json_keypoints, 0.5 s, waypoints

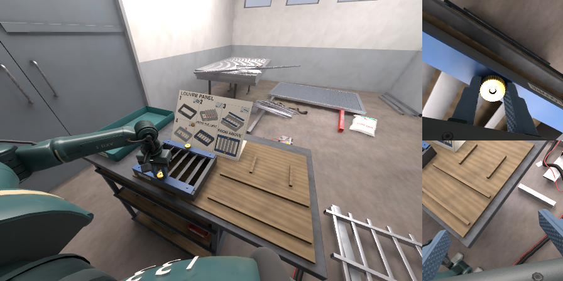R 348 -391 289, 53 48 -70, 64 -77 -5, 110. L 395 341 81, 0 0 -100, -21 98 0, 30. Base. Camera 112 28 538, 75 26 -61, 32 -95 0
{"right": {"points": [284.9, -448.6, 372.7, 306.8, -341.1, 291.5, 389.7, -441.1, 285.6]}, "left": {"points": [395.1, 340.7, 201.0, 390.3, 365.0, 81.0, 400.6, 316.5, 81.0]}, "base": [0.0, 0.0, 0.000]}

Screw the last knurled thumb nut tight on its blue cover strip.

{"right": {"points": [285.5, -448.4, 372.6, 307.4, -340.9, 291.4, 390.3, -440.9, 285.5]}, "left": {"points": [395.0, 340.8, 201.3, 395.2, 362.1, 81.3, 394.7, 319.2, 81.3]}}
